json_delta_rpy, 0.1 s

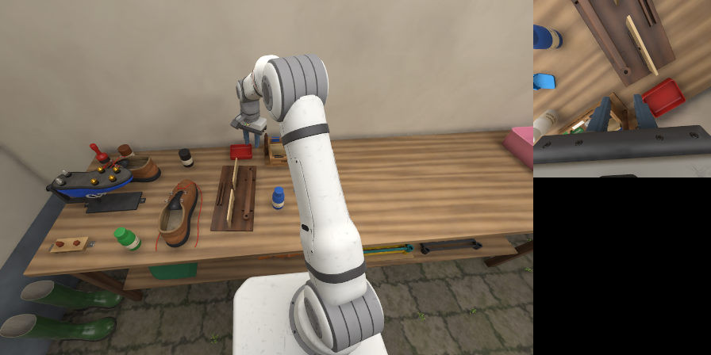R 668 145 186, 0 0 -100, 52 85 0, 34. Base. Head -5 50. Camera 1 143 761, 64 -6 -77, -9 -100 0

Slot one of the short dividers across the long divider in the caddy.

{"arm": {"position": {"x": -7.2, "y": 12.9, "z": -0.7}, "rotation": {"roll": 0.0, "pitch": 0.1, "yaw": 4.0}}}
